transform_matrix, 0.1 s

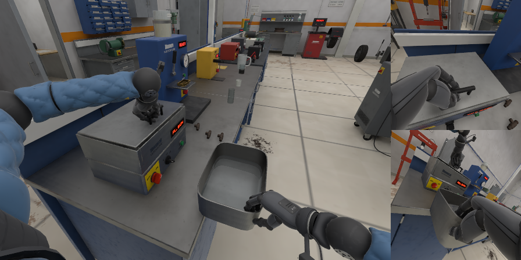R 466 98 74, 2 44 -90, 39 82 41, 11, tips 17 33 123, 25 64 125, 6 58 125, -13 56 121. L 525 528 257, 64 -1 -77, 27 -94 23, 0, tips 17 -45 121, 25 -60 125, 6 -50 123, -13 -54 121. Head 36 32. Camera 115 55 566, 69 49 -53, 58 -81 0
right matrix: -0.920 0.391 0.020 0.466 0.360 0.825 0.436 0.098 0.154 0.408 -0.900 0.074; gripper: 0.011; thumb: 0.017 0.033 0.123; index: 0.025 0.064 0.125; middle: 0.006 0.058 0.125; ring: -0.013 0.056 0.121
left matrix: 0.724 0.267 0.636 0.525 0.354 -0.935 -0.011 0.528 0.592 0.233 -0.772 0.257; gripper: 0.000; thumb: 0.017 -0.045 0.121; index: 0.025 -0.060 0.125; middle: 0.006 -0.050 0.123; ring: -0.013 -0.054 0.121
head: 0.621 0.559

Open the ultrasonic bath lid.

right matrix: -0.922 0.386 0.024 0.467 0.357 0.825 0.439 0.098 0.150 0.414 -0.898 0.077; gripper: 0.000; thumb: 0.020 0.064 0.109; index: 0.024 0.048 0.119; middle: 0.006 0.046 0.118; ring: -0.013 0.055 0.120
left matrix: 0.719 0.266 0.642 0.527 0.357 -0.934 -0.014 0.524 0.596 0.239 -0.766 0.259; thumb: 0.021 -0.070 0.108; index: 0.023 -0.040 0.117; middle: 0.006 -0.043 0.119; ring: -0.013 -0.049 0.120
head: 0.622 0.560
